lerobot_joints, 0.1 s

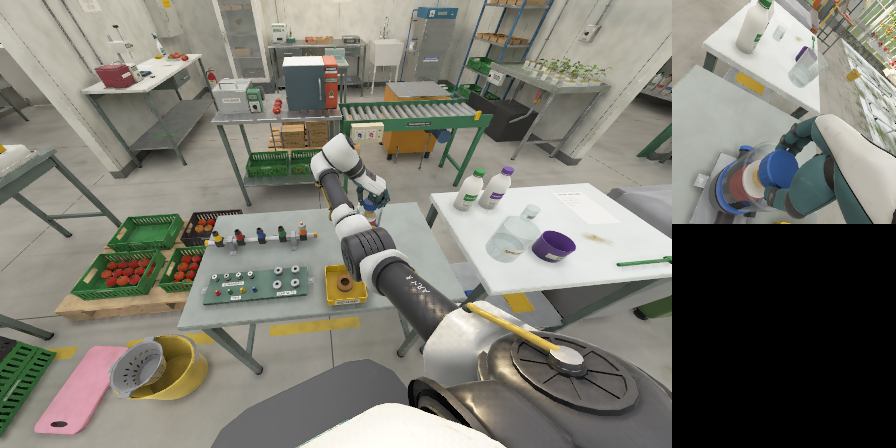R joints 55 3 48 -36 -115 103, 559 -359 186, 0 -1 -100, -46 -89 0, 40, tips 16 19 124, 24 73 126, 6 74 125, -10 42 56, -22 42 50. Torso joints 462. Base. Head -22 46. Camera 70 -34 685, 64 -26 -72, -38 -93 0
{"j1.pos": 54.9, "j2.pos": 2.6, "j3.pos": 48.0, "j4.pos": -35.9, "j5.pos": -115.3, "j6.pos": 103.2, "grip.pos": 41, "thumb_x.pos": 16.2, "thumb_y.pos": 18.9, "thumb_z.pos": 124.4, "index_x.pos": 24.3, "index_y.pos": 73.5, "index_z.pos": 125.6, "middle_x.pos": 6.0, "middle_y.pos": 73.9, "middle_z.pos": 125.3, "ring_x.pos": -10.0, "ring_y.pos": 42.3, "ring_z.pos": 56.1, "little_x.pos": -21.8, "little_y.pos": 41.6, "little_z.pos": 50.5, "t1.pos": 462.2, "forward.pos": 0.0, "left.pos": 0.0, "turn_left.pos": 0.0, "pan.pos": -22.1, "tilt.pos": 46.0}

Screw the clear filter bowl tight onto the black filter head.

{"j1.pos": 53.4, "j2.pos": 2.5, "j3.pos": 50.9, "j4.pos": -36.7, "j5.pos": -114.4, "j6.pos": 99.4, "grip.pos": 27, "thumb_x.pos": 16.2, "thumb_y.pos": 22.4, "thumb_z.pos": 123.9, "index_x.pos": 23.8, "index_y.pos": 72.0, "index_z.pos": 125.1, "middle_x.pos": 6.0, "middle_y.pos": 72.9, "middle_z.pos": 124.8, "ring_x.pos": -10.2, "ring_y.pos": 41.7, "ring_z.pos": 56.5, "little_x.pos": -21.4, "little_y.pos": 41.6, "little_z.pos": 50.3, "t1.pos": 462.3, "forward.pos": 0.0, "left.pos": 0.2, "turn_left.pos": 0.0, "pan.pos": -22.0, "tilt.pos": 46.0}
